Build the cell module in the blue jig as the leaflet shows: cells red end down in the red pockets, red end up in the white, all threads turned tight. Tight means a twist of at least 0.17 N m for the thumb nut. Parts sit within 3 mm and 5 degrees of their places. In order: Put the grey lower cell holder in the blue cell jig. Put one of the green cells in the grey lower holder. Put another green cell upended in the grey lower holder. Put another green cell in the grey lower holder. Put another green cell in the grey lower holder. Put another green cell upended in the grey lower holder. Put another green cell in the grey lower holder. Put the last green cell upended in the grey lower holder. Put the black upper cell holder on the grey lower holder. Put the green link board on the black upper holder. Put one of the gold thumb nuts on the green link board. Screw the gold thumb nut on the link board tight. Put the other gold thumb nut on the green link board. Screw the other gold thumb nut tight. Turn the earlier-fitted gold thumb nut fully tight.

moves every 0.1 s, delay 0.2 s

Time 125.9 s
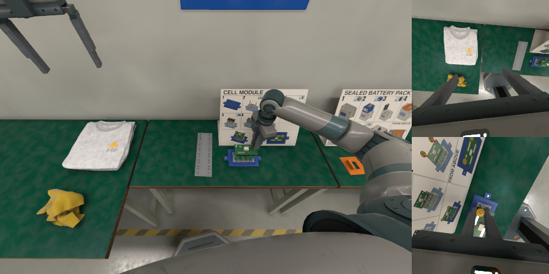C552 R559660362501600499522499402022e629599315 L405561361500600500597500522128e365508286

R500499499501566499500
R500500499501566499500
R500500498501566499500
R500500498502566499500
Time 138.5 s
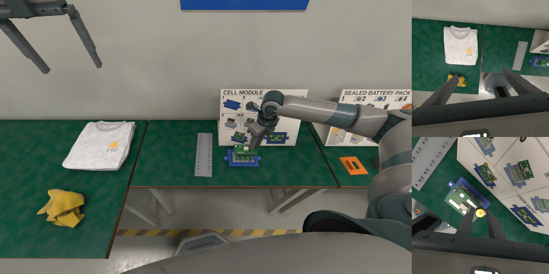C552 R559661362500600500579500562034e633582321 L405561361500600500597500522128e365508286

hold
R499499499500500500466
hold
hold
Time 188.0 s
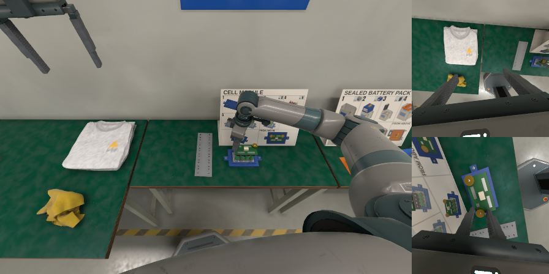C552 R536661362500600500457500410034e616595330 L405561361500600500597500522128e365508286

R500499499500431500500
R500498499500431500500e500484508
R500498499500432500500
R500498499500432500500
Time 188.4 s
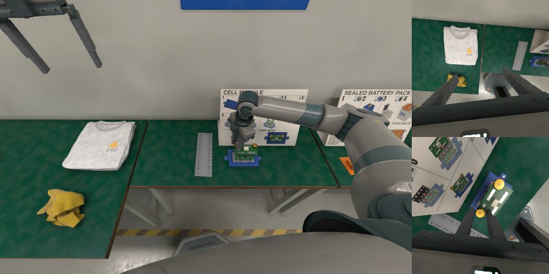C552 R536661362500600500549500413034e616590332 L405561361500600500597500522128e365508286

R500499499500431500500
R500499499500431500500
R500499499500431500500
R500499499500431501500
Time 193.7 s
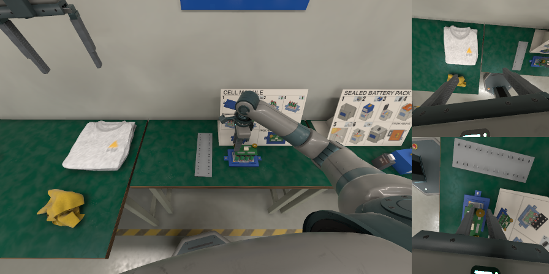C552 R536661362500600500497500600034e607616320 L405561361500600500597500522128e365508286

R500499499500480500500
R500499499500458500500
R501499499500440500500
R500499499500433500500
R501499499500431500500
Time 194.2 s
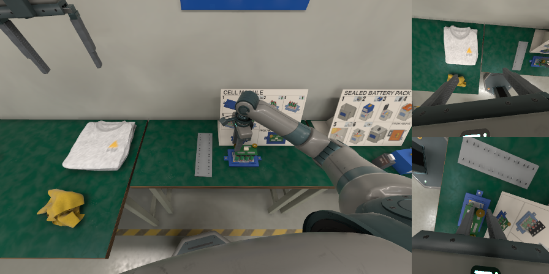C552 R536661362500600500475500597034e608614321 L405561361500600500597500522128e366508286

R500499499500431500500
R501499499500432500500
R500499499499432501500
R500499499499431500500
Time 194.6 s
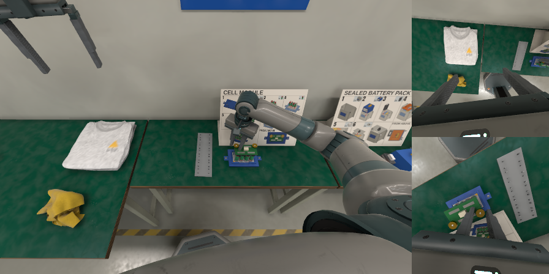C552 R536661362500600500417500555034e612607324 L405561361500600500597500522128e365508286

R500499499500431500500e505480510
R500499499500431500500
R500499499500431500500
R500499499500431500500
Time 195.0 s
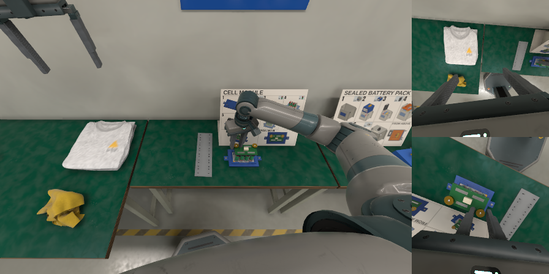C552 R536662362500600500407500463034e614601327 L405561361500600500597500522128e365508286

R500499499500431500500
R500498499500432500500
R500498499500432500500
R500499499500431500500
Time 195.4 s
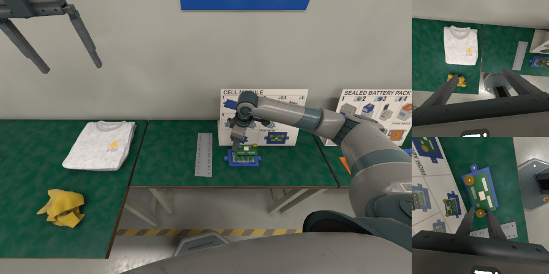C552 R536661362500600500457500410034e616595330 L405561361500600500597500522128e366508286

R500499499500431500500
R501499499500431500500
R500499499500431500500
R500499499500431500500
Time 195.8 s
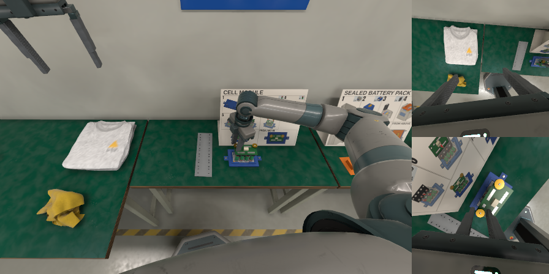C552 R536661362500600500549500413034e616590332 L405561361500600500597500522128e365508286

R500499499500431500500
R500499499500432500500e499485507
R500499499500432500500
R500498499500431500500
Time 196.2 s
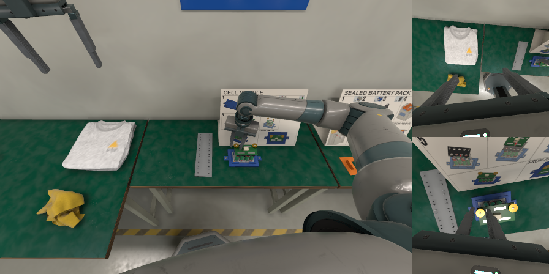C552 R536661362500600500598500480034e617586334 L405561361500600500597500522128e365508286

R500499499500432500500
R500499499500450500500
R500499499500474500500
hold
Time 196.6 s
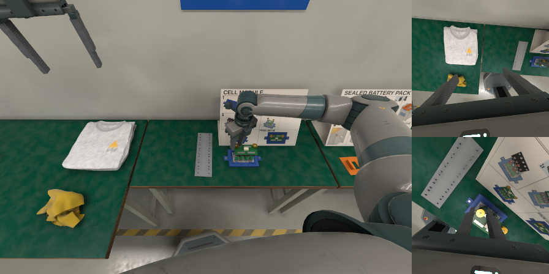C552 R536661362500600500585500552034e617581336 L405561361500600500597500522128e366508286

hold
hold
R500499499500500500466
hold
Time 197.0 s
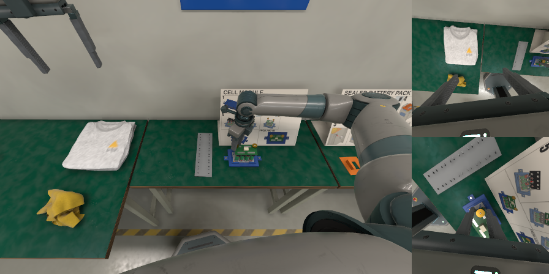C552 R536661362500600500563500577034e616580336 L405561361500600500597500522128e365508286

hold
hold
R500499499500508500500
R500499499500529500500
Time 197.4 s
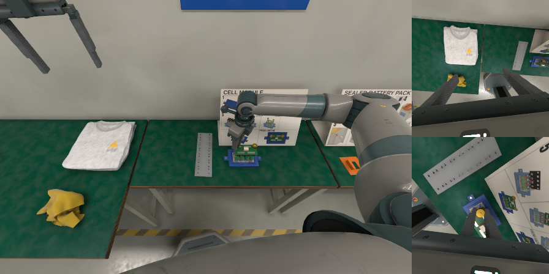C552 R536661362500600500563500577022e616580336 L405561361500600500597500522128e365508286

R500499499500550500500
R500499499500562500500
R500499499500566500500
R500499499500566500500
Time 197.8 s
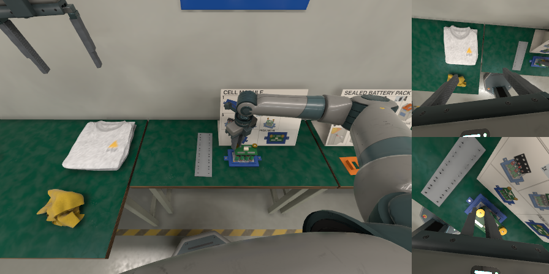C552 R536661362500600500583500555022e616581335 L405561361500600500597500522128e365508286

R500499499500566500500
R500499499501566500500
R500499499501566500500e498510497
R500499499500566500500
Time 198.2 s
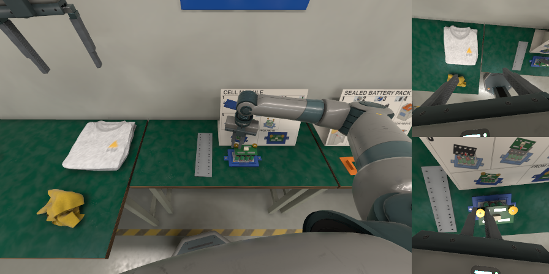C552 R536661362500600500595500467022e616586334 L405561361500600500597500522128e365508286

R500500499500566500500
R500500499500566500500
R500499499500566500500
R500500499500566500500
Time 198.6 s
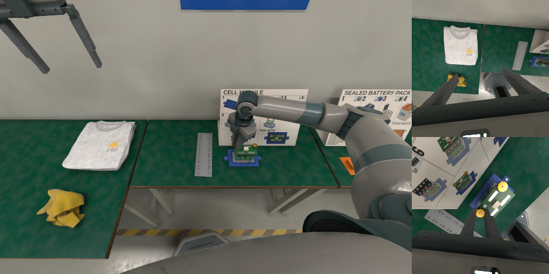C552 R536661362500600500541500409022e616589332 L405561361500600500597500522128e365508286

R500500499500566500500
R500500498500566500500
R500500498500563500500
R500500498500555500500e496511496
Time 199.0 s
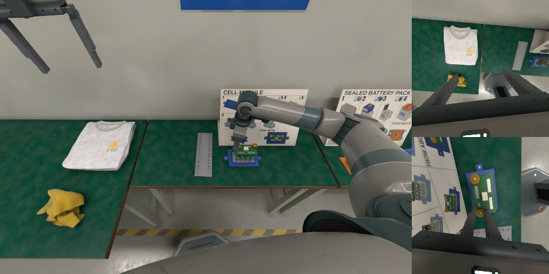C552 R536661362500600500461500408022e615595330 L405561361500600500597500522128e365508286

R500500499500547500500
R500500499500542500500
R500499499500540500500
R500499499500540500500
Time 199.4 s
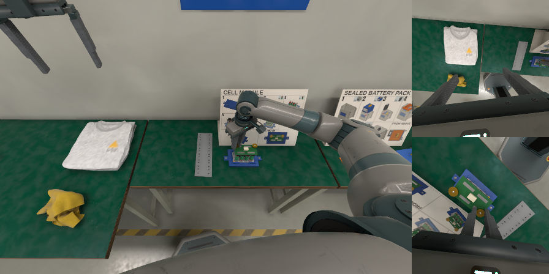C552 R536661362500600500412500452022e615599328 L405561361500600500597500522128e365508286

R500499499500540500500
R500499499500540500500
R500499499500541500500
R500499498500541500500
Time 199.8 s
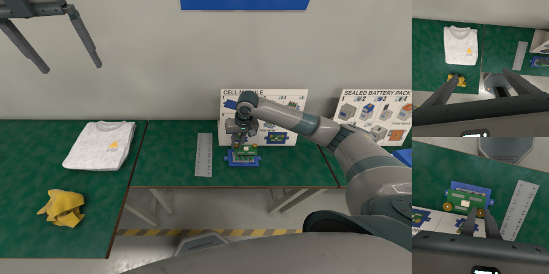C552 R536661362500600500400500500022e613603326 L405561361500600500597500522128e365508286

R500499498501537500500
R500499498500528500500e497506498
R500500499500520500500
R500500499500516500500
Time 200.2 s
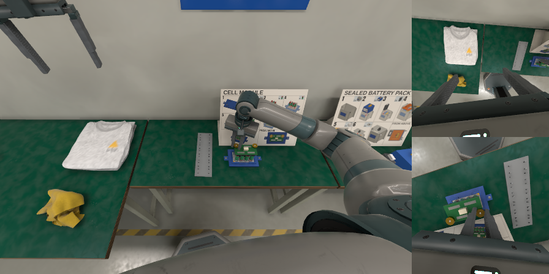C552 R536661362500600500411500545022e612607324 L405561361500600500597500522128e365508286

R500500499500514500500
R500499498500514500500e499501500
R500499498500514500500e501496503
R500499498500514500500e502493504
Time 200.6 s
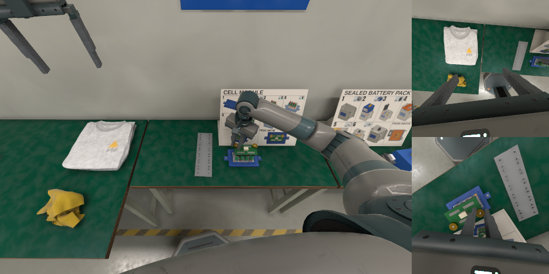C552 R536661362500600500421500562022e611608324 L405561361500600500597500522128e366508286

R500499498500514500500
R500499498500514500500
R500499499500515500500
R500500499500515500500
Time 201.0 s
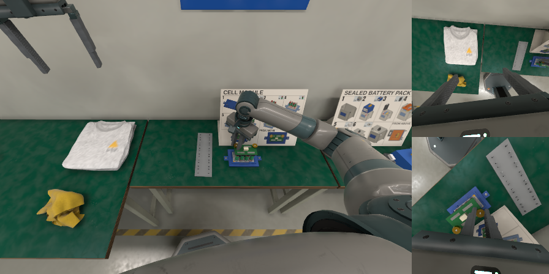C553 R536661362500600500432500574022e612606325 L405561361500600500597500522128e365508286

R500500499500513500500
hold
R500499499500496500500
hold
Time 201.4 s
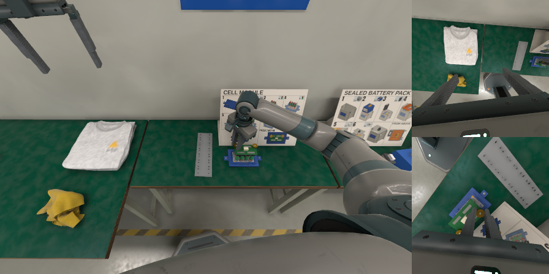C552 R536661362500600500444500583022e612608324 L405561361500600500597500522128e365508286

hold
hold
hold
R500499499500514500500e500497503
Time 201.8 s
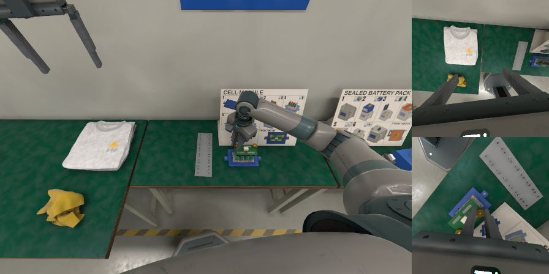C552 R536661362500600500441500581022e612608324 L405561361500600500597500522128e365508286

R500499499500525500500e501494504
R500499499500524500500
hold
hold
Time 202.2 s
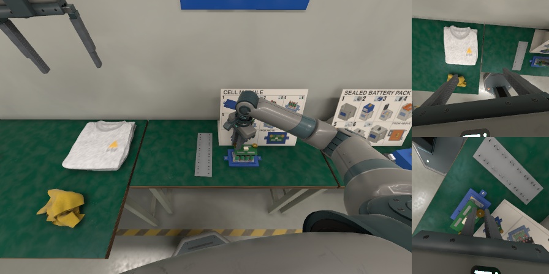C552 R536661362500600500456500590022e612606325 L405561361500600500597500522128e365508286

hold
hold
R500499499500502500516
hold
hold
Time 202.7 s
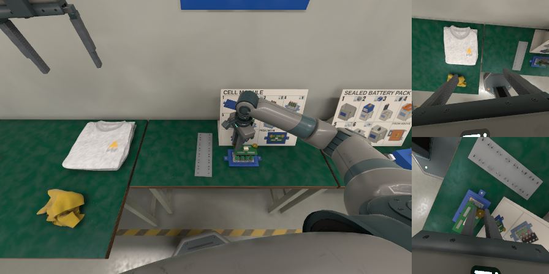C552 R536661362500600500461500592022e612606325 L405561361500600500597500522128e365508286

hold
hold
hold
R501485499500496500500
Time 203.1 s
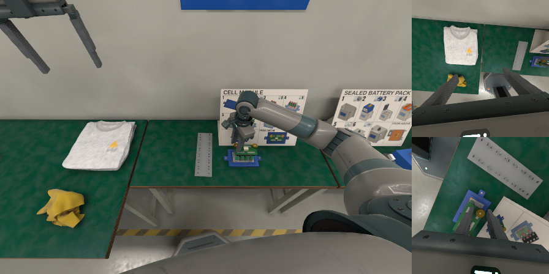C552 R536661362500600500462500593038e612606325 L405561361500600500597500522128e365508286

R502472499501489500500e505479511
R506470499501471500500e511467514
R509480498500453500500e514468510
R511490498499441500500e513475505
R511495499499437500500e512481502
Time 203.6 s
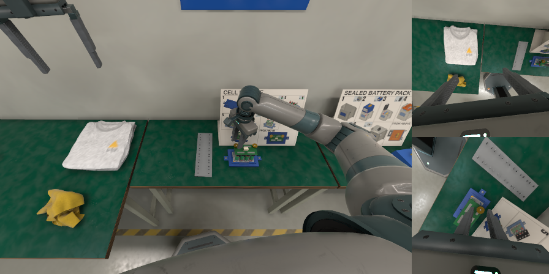C552 R537655362500600501450499586038e614600328 L405561361500600500597500522128e366508286

R512498499499436500500e511483501
R511499499500436500500
R511499499500436500500
R511499499500436500500
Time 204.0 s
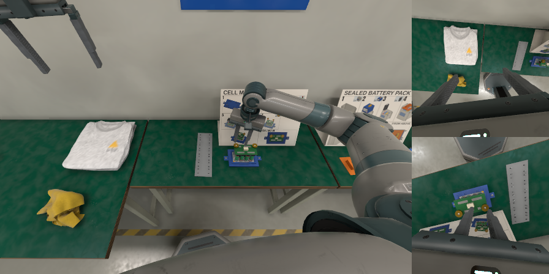C552 R541652362500600500404500528038e619592329 L405561361500600500597500522128e365508286

R512500499500436500500
R512500499500436499500
R511501499500435499500
R511501499500436500500
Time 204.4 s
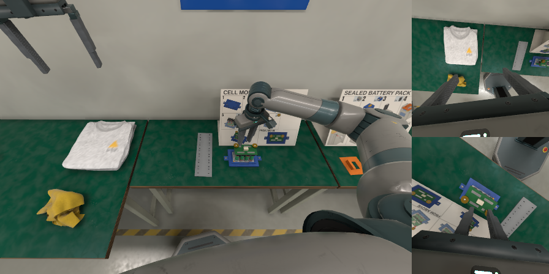C552 R545652362500600500413500451038e623587328 L405561361500600500597500522128e365508286

R510501499500437500500
R511502499500438500500
R511501499500437500500
R511502499500436500500
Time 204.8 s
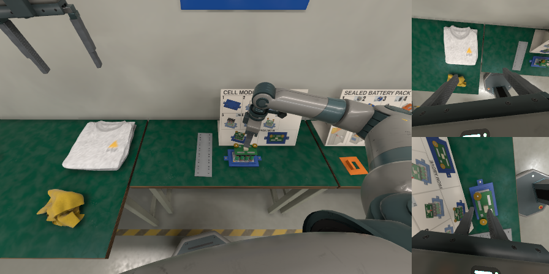C552 R548653362500600500464500407038e627583327 L405561361500600500597500522128e365508286

R511503499500436500500
R510503499500436500500
R510503499500436500500
R510503499501436500500
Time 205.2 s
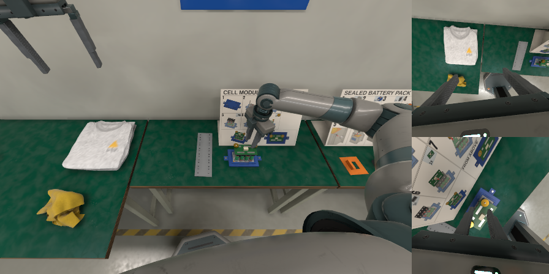C552 R553654362500600500550500413038e630580325 L405561361500600500597500522128e365508286

R510503499500437500500
R509503499500440500500
R508503499500449500500
R506502499500461500500
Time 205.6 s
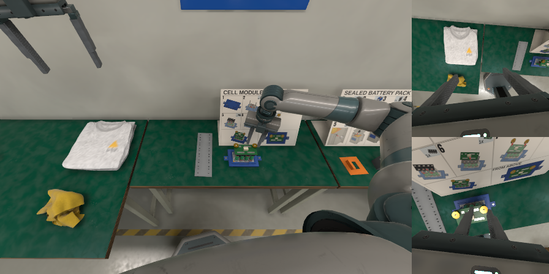C552 R556655362500600500594500465038e632578324 L405561361500600500597500522128e365508286

R504500499500476500500
hold
hold
hold
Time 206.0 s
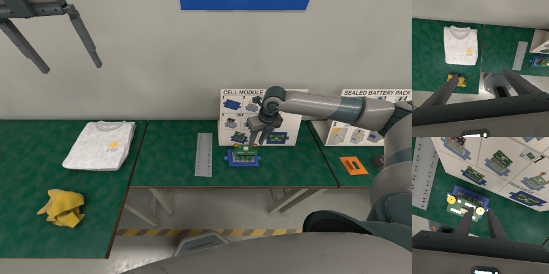C552 R559657362500600500597500524038e633576323 L405561361500600500597500522128e365508286

hold
R499504498
R499508497
R499511497
R499510498
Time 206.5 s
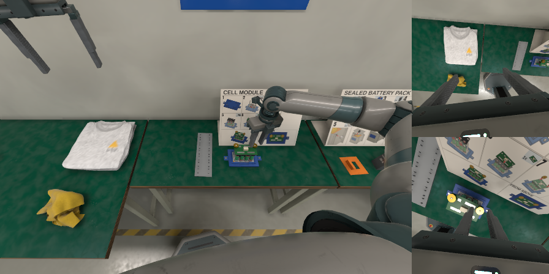C552 R559657362500600500596500529038e634576323 L405561361500600500597500522128e365508286

R500507499
hold
hold
hold
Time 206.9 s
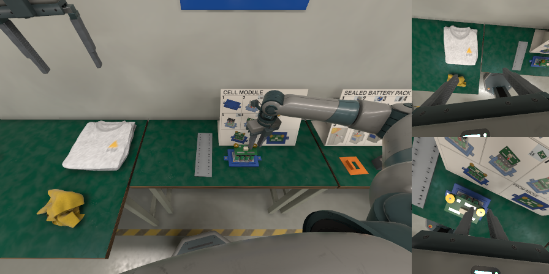C552 R559661362500600500596500529038e633578323 L405561361500600500597500522128e365508286

R500499499500500500462
hold
hold
hold
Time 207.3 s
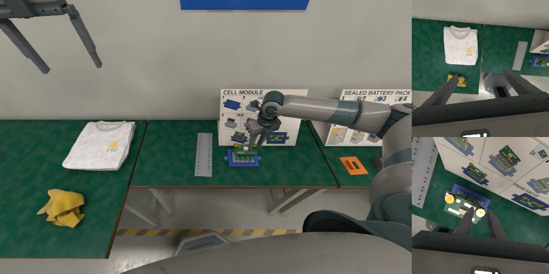C552 R559661362500600500596500529037e633578322 L405561361500600500597500522128e365508286

R499499499500504500500
R499499499501521500500
R499499499501541500500e498502501
R500499499500555500500
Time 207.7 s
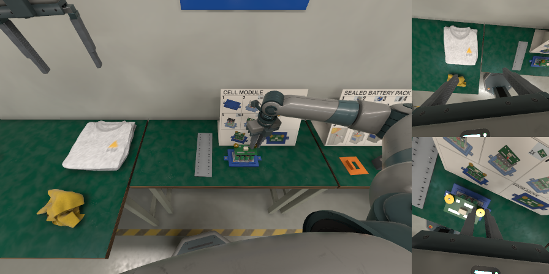C552 R559661362500600500596500528024e633578323 L405561361500600500597500522128e365508286

R500499499500560500500
R500499499500561500500
R500499499500561500500
R500499499500561500500
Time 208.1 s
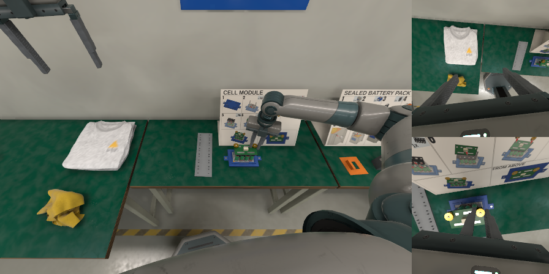C552 R559661362500600500593500462024e633579322 L405561361500600500597500522128e365508286

R500499499500561500500
R500499499500561500500
R500499498500561500500
R500499498500561500500e498507499
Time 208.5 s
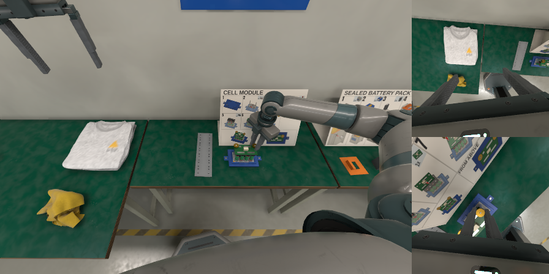C552 R559661362500600500542500409024e633582321 L405561361500600500597500522128e365508286

R500499498500560500500
R500499498500554500500
R500499498500546500500
R500499498500534500500
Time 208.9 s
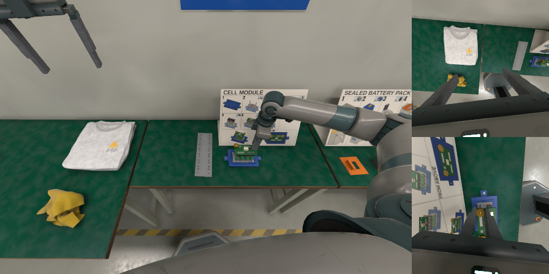C552 R559661362500600500469500405024e633585320 L405561361500600500597500522128e365508286

R500499498500523500500
R500499498500516500500
R500499498499514500500
R500499498499514500500
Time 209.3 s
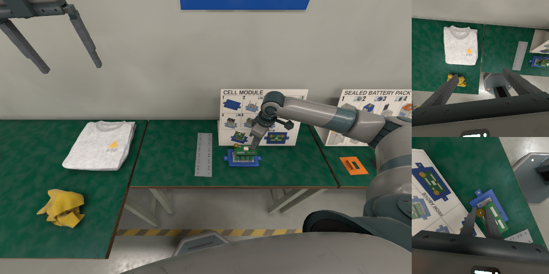C552 R559661362500600501435500424024e633587319 L405561361500600500597500522128e365508286

R500499498500514500500
R500499498500514500500
R500499498500514500500
R500499498500514500500
